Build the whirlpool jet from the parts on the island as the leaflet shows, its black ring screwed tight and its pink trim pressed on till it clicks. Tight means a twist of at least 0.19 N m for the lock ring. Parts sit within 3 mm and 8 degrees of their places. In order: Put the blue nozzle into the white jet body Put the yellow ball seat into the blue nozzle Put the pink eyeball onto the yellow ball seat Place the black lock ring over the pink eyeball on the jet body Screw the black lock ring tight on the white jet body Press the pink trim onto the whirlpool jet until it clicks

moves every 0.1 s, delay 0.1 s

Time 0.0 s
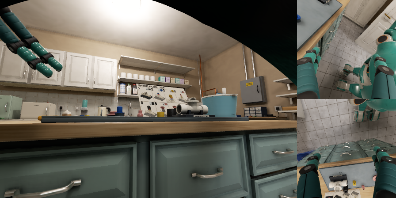C491 R555437305500600501403500474126t500425646i512574647m488574647e601416258 L461470291580555522549461422126t500575645i512426647m488426647e377501266 E486491

hold
R500498500 L500498500
R500495499e503498504 L500494500e498493497
R500490499e504493504 L500489499e497487495
R501485499e502486501 L500485499e498483494
R501480499501500500500e500481499 L500481500e499479495
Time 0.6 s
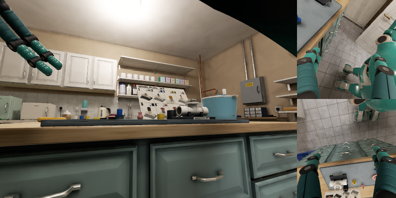C491 R555436305500600501403500474126t500425646i512574647m488574647e602417259 L461470291580555523549461422126t500575645i512426647m488426647e376500264 E486491

R500476500e498478497 L500477500501500500500e499475496
R500473500e493474493 L500474499e499472497
R500476499e495476494 L500476500e499474497
R500480499e499480498 L500479500e500478497
R500480500e500480499 L500480500e500479496
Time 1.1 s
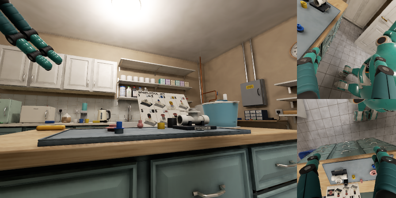C491 R556434303500600502403500474126t500425646i512574647m488574647e600415256 L461467290580555523549461422126t500575645i512426647m488426647e376497261 E486491

R500477500e498477497 L500477500e500476497
R500477499e498477497 L500477500e500475496
R500479499e501480499 L500479499e500477495
R501479500501500500500e502480500 L500479499e500477495
R501477500e501479498 L500477500501500500500e501476495
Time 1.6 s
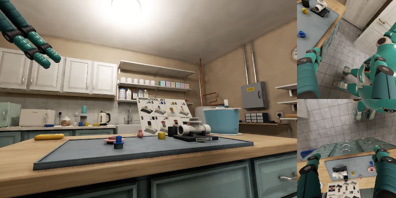C491 R556434302500600502403501474126t500425646i512574647m488574647e600415254 L462467288580555523549461422126t500575645i512426647m488426647e376496258 E486491

R500477499e501478499 L500477500e501476495
R500478498500500501500e502479500 L500478499e501476493
R500478499e503479499 L501479499e501476493
R501479499e501477497 L501479499500500501500e501476492
R500480499e501476494 L500480500e502477490
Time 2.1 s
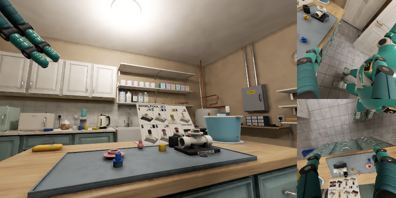C491 R557435299499600502403500474126t500425646i512574647m488574647e601416251 L463468286580555523549462421126t500575645i512426647m488426647e377497252 E486491

R500478499501500500500e499474493 L499479499e502477489
R500479499e498474492 L500479499e502477488
R500481499e497475492 L500481500e503478487
R500482500e497476493 L500482501e504479486
R500484502e497478495 L500484501e504480484
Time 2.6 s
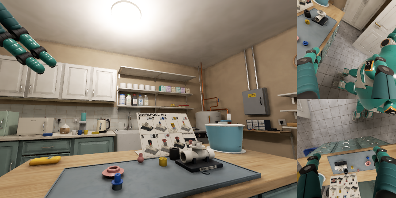C491 R557439297499600503403500474126t500425646i512574647m488574647e600417245 L463472284580555523549462421126t500575645i512426647m488426647e380499244 E486491

R500488503499500500500e497481497 L500489501e505483482
R499494504e497489502 L499496503499500500500e504489486
R499500505499500500500e499497506 L499501504498499499500e502496492
R500504505 L499504503
L499499501500500500500
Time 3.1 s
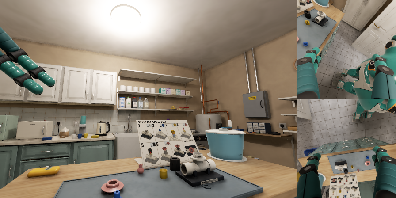C491 R557446300500600500403500474126t500425646i512574647m488574647e599421246 L463480285581555522549460423126t500575645i512426647m488426647e381504238 E486491

R500497498
hold
E500544
hold
hold
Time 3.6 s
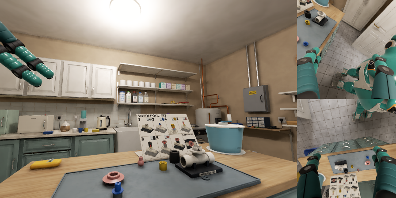C498 R557443298500600501403500474126t500425646i512574647m488574647e599419245 L462477284581555522549460422126t500575645i512426647m488426647e381501237 E486498

hold
hold
hold
hold
B500499500
B501497500
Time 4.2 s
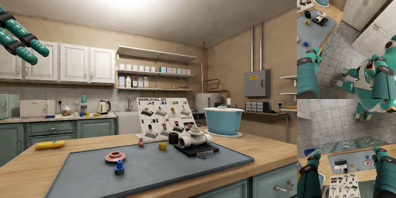C500 R557442298500600501403500474126t500425646i512574647m488574647e599418245 L462476284581555522549460422126t500575645i512426647m488426647e381500237 E486500

B503494500
B504491500
B505488500
B507485500
B508482500
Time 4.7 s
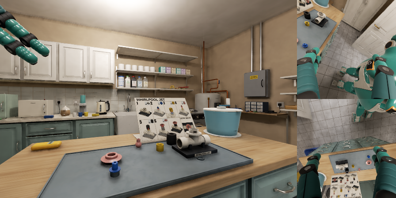C500 R557442298500600501403500474126t500425646i512574647m488574647e599418245 L462475284581555522549460422126t500575645i512426647m488426647e381500237 E486500

B509480500
B509478500
B510476500
B512473500
B513471500
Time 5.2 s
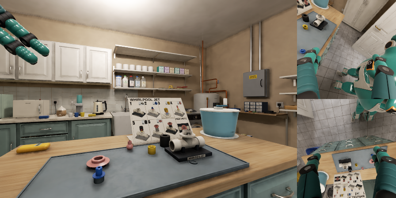C500 R557442298500600501403500474126t500425646i512574647m488574647e599418245 L462475284581555522549460422126t500575645i512426647m488426647e381500237 E486500

B513469500
B514468500
B515466500
B515465500
B516464500
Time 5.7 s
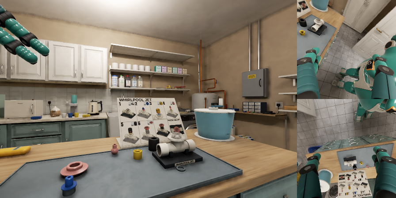C500 R557442298500600501403500474126t500425646i512574647m488574647e599418245 L462475284581555522549460422126t500575645i512426647m488426647e381500237 E486500

L501500500 B516463500
B516462501
B517461501
B517461500
B517462500
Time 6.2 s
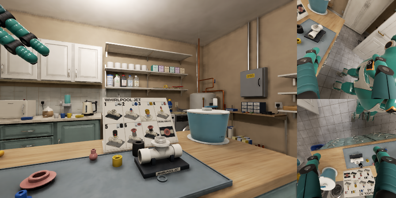C500 R557442298500600501403500474126t500425646i512574647m488574647e599418245 L463475284581555522549460422126t500575645i512426647m488426647e381500237 E486500

B517462500
B517462500
B516462500
B516463500
B515464500
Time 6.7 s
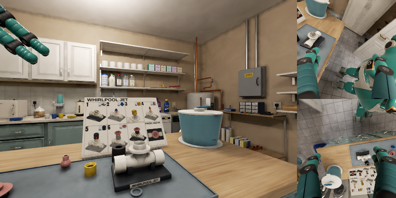C500 R557442298500600501403500474126t500425646i512574647m488574647e599418245 L463475284581555522549460422126t500575645i512426647m488426647e381500237 E486500

B515465500
B514467500
B514469500
B513470500
B512472500
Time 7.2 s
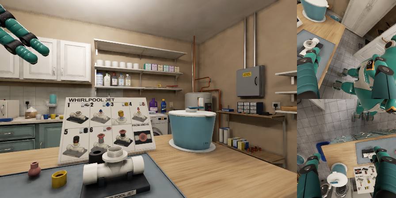C500 R557442298500600501403500474126t500425646i512574647m488574647e599418245 L463475284581555522549460422126t500575645i512426647m488426647e381500237 E486500

R500500500 B511475500
B510477500
B509479500
B508482500
B507484500
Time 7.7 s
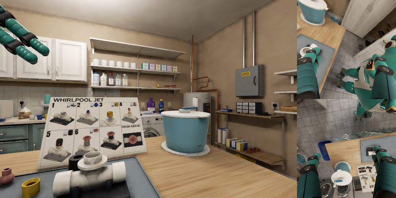C500 R557442298500600501403500474126t500425646i512574647m488574647e599418245 L463475284581555522549460422126t500575645i512426647m488426647e381500237 E486500

B506487500
B505490500
B503493500
B502495500
hold
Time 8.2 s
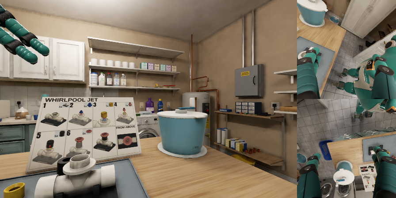C500 R557442298500600501403500474126t500425646i512574647m488574647e599418245 L463475284581555522549460422126t500575645i512426647m488426647e381500237 E486500

hold
hold
E502500
E519501
E548502
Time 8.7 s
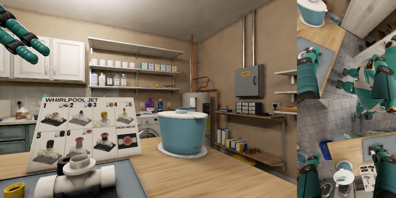C500 R558442297500600501403500476126t500425646i512574647m488574647e599418243 L464475284581555521547460421126t500575645i512426647m488426647e382500239 E487500

E580503
E602503
E604503
E587502
E555502
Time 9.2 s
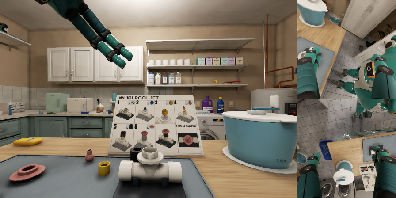C501 R584441261500600501403500524126t500425646i512574647m488574647e595417194 L495475294581555481505460408126t500575645i512426647m488426647e401499292 E514501

hold
hold
hold
hold
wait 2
L494505503501499501500t500496500i500504500m500504500
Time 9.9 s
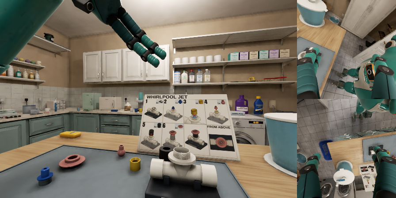C501 R587441253500600501406500533126t500425646i512574647m488574647e592417185 L501475294579555473496460408126t500575645i512426647m488426647e407499301 E520501

L486511507502497501500t500488500i500512500m500512500
L478518510504495502500t500488500i500512500m500512500
L472523513505494503500t500490500i500511500m500511500
L467527515507492503500t500493500i500511500m500511500
L465529516508491504500t500494500i500511500m500511500
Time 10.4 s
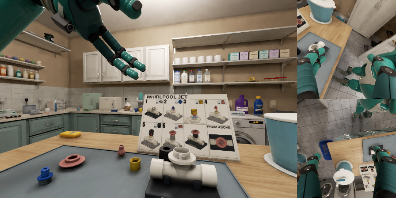C501 R587441253500600501406500533126t500425646i512574647m488574647e592417185 L488486300579560486507468405102t500561646i512442647m488442647e393505292 E520501

L464529516508490505500t500495500i500511500m500511500
L464529517509489505500t500494500i500511500m500511500
L464530517510488505500t500493500i500511500m500511500
L465530516509488506500t500492500i500511500m500511500e476516467
L465530516509488506500t500491500i500512500m500512500
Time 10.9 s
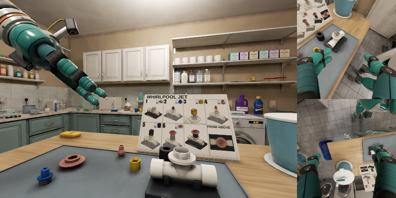C501 R587441253500600501406500533126t500425646i512574647m488574647e592417185 L468502310573567514530486406075t500551646i512458647m488458647e376512275 E520501

L465530516510488506500t500491500i500512500m500512500
L465531516510488506500t500491500i500512500m500512500
L464530516510488505500t500491500i500507500m500507500
L464530517510488505500t500489500i500506500m500506500
L465530516509489506500t500488500i500504500m500504500
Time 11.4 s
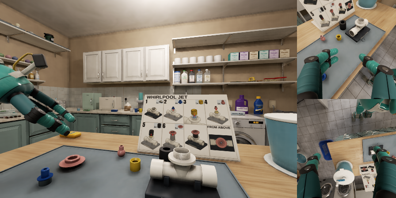C501 R587442253500600501406500533126t500425646i512574647m488574647e592417184 L448519320560568542551508414048t500537646i512472647m488472647e368523254 E520501

L466531517509489505500t500488500e499520467
L466531518508489505500t500493498i500507498m500507498e501521468
L469530518507490504500t500496500i500501500m500501500e503518473
L473528519507492504500t500498500e505515479
L480526519505494503500
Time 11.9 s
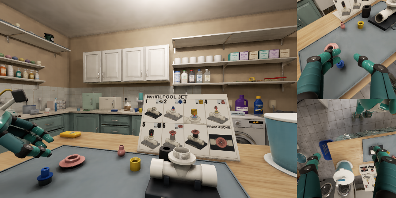C501 R587441253500600501406500533126t500425646i512574647m488574647e592417185 L430536330545565562564525427032t500526646i512477647m488477647e369532238 E520501

L488519517504495502500i500499500m500499500
L494514513
L497509510501499501500
L499504505
L500501501
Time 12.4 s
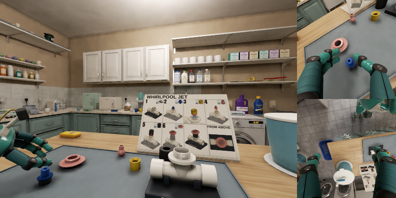C501 R587441253500600501406500533126t500425646i512574647m488574647e592417185 L426543337541563566567529431032t500525646i512476647m488476647e371535238 E520501

hold
hold
L502504499
L503508498
L501511498
L500513499
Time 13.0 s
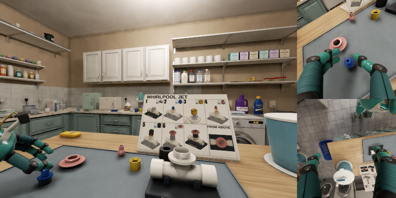C501 R587441253500600501406500533126t500425646i512574647m488574647e592417185 L427546336541563566567529431032t500525646i512476647m488476647e372536236 E520501

L500512500
L500510500
L500507500
L500504500
hold
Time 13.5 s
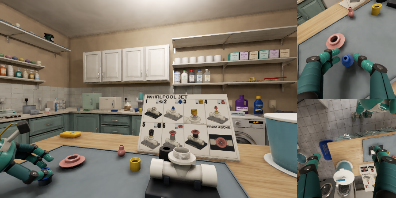C501 R587441253501600501406500533126t500425646i512574647m488574647e592417185 L427550336541563566567529431032t500525646i512476647m488476647e373538234 E520501

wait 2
Lt500491500i500508500m500508500
Lt500487500i500512500m500512500
Li500512500m500512500
Lt500496499i500503499m500503499
Lt500495497i500503498m500505498
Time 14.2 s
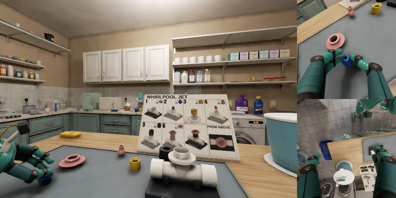C501 R587441253500600501406500533126t500425646i512574647m488574647e592417185 L427550336541563566567529431012t500515646i512487647m488484647e373538234 E520501

Lt500494497i500502498
Lt500494498i500504499m500507498
hold
hold
hold
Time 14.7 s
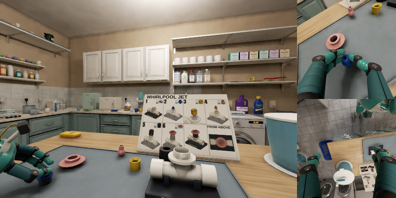C501 R587441253500600501406500533126t500425646i512574647m488574647e592417185 L427550336541563566567529431009t500513645i512490645m488484647e373538234 E520501

L500493500m500508497
L501486500e499498505
L505477500
L511471499500501500500
L524470499500503500500
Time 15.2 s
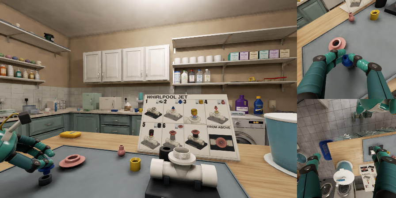C501 R587441253501600501406500533126t500425646i512574647m488574647e592417185 L429541336541563566566529431009t500513645i512490645m488484647e372535239 E520501

L537475499500504500500
L545481498500504500500e513500533
L547486497500505500500e518503533
L548489497500505499500
L548491498500505499500
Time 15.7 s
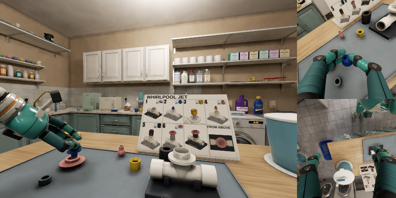C501 R587442253501600501406500533126t500425646i512574647m488574647e592417185 L453531335547563562560529426009t500513645i512490645m488484647e379535257 E520501

L548490498500506500500
L548490498500506500500e528499534
L548490497500506500500e532501532
L548490497500506500500e534499531
L548490498500506500500e535497529
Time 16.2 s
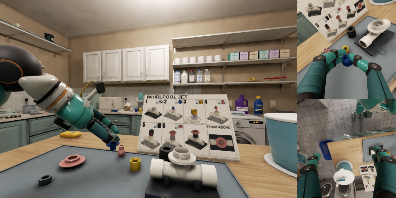C501 R587441253501600501406500533126t500425646i512574647m488574647e592417185 L480526333553563557552529420009t500513645i512490645m488484647e395534276 E520501

L547490498500506500500e536496527
L548490497500506500500e538495524
L548491497500505500500e539495522
L546492497500504499500e538494518
L543496497500504500500e535496513
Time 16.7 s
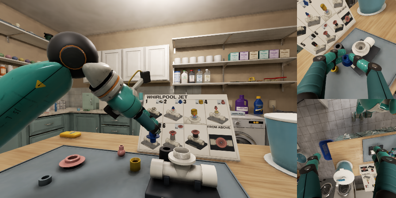C501 R587441253501600501406500533126t500425646i512574647m488574647e592417185 L506521332558563551544529415009t500513645i512490645m488484647e416531289 E520501

L537499498
L529503498500502500500
L519506498
L511505499
L505503500
